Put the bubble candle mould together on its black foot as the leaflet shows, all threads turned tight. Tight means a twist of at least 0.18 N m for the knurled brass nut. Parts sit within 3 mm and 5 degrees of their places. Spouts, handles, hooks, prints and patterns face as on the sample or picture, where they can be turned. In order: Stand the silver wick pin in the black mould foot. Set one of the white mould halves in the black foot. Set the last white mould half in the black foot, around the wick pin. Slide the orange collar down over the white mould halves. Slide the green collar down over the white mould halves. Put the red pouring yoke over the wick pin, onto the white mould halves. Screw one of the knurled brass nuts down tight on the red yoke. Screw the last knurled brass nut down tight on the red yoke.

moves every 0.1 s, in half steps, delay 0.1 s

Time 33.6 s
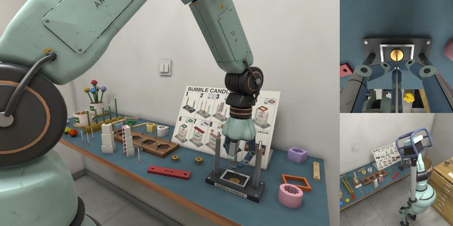C515 R549574380500600501539501408009t500488646i511507647m489507647e498446352

Ri503501500m497501500
Rt500496500i503501500m497501500
Rt500496500i503501500m497501500
Rt500496500i503501500m497502500
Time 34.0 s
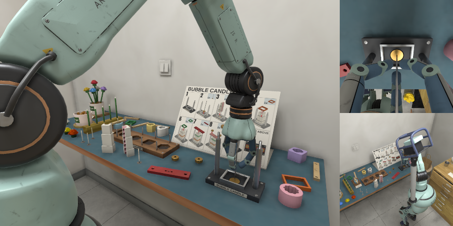C515 R549574380500600501539501408017t500483646i514508647m485508646e498446352

Rt500495500i502502499m497502500
R500496500t500494500i502502499
R500478500t500494501i502502500
R500454500t500493501
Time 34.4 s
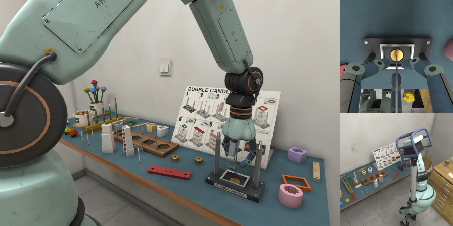C515 R549574380500600501539501408025t500478646i516509646m482510646e498446352

R500424498t500493501
R500406500t500493501
R500410500t500493500i501500500
R496426502t500494500
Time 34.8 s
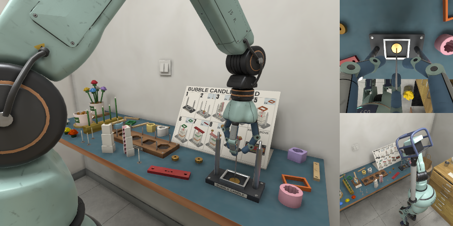C515 R549559380500600501539501408032t500469647i517510646m482510647e491439347

R481446510t500494500
R462462521498496500500t500493500
R438472534498490500500t500493500
R415478545500484500500t500493500
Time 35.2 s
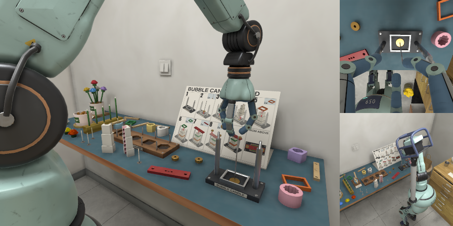C515 R543546383500600501541500409038t500460647i518510646m482510647e481433344

R406482550500478500500t500493500
R402486553500474502500t500493499
R404492552500472502500t500494499
R404496552500472502500t500495499
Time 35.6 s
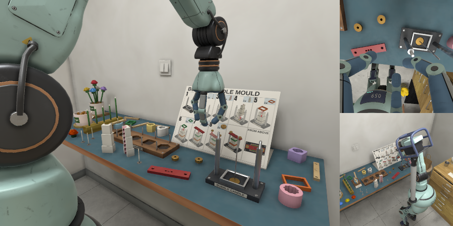C515 R523542394500600501556500417044t500451647i518510646m482510647e470429344

R404498552500472502500
R402502553502472502500t500499500
R402506553502472502500
R404508552500472500500
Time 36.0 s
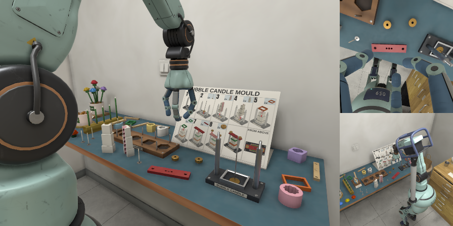C515 R501542405500600501572500431047t500448646i518510646m482510647e464428345

R402510553500472500500
R404512552500474502500
R404514552500472502500
R406514552502472502500
